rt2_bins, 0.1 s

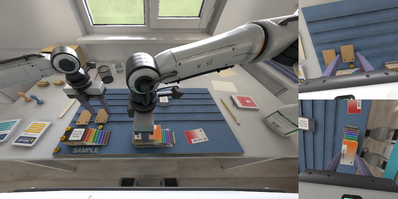R 312 14 88, 0 0 -100, -100 -1 0, 57. L 423 237 59, 1 0 -100, 1 -100 0, 66. Base. Head 0 49. Camera 148 0 458, 66 0 -75, 0 -100 0

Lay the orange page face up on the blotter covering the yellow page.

0 128 129 126 128 128 128 149 128 128 124 128 128 128 123 128 128 128 128 128
